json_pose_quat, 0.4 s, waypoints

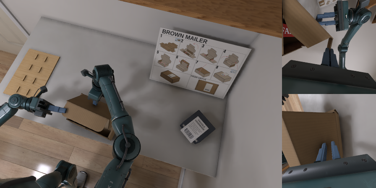R 511 4 937, -32 18 -93, 95 3 -32, 16. L 404 94 989, 19 -98 0, -5 -1 100, 2. Base. Camera 321 -298 1792, 33 13 -93, 38 -92 0
{"right": {"position": [0.511, 0.004, 0.937], "rotation": [0.180, -0.693, -0.696, 0.049], "gripper": 0.016}, "left": {"position": [0.404, 0.094, 0.989], "rotation": [0.703, 0.704, 0.053, 0.086], "gripper": 0.002}, "base": [0.000, 0.000, 0.000]}

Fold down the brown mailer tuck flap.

{"right": {"position": [0.523, 0.005, 0.956], "rotation": [0.149, -0.703, -0.695, 0.022], "gripper": 0.054}, "left": {"position": [0.404, 0.096, 0.988], "gripper": 0.014}}
